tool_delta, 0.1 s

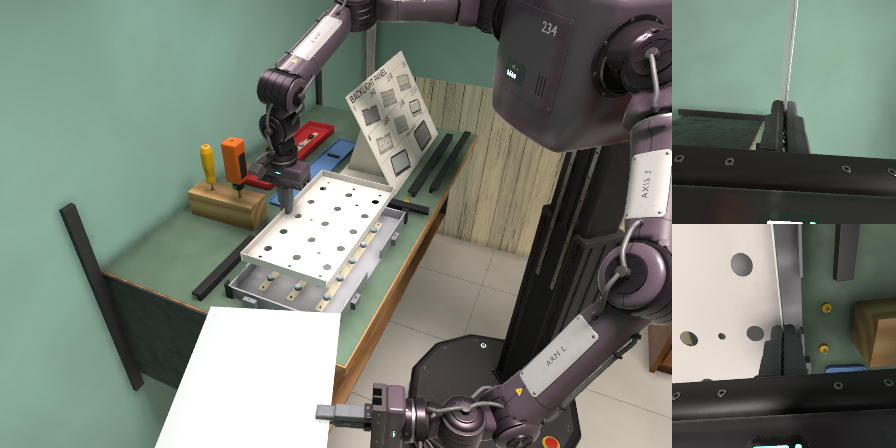R -120 647 943, 0 100 0, -90 0 43, 0. L -24 688 440, -100 0 8, 0 -100 0, 1. Base. Camera 755, -1 59 81, 100 1 0

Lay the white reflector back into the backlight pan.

R500500505500500500501 L517500500499503500499
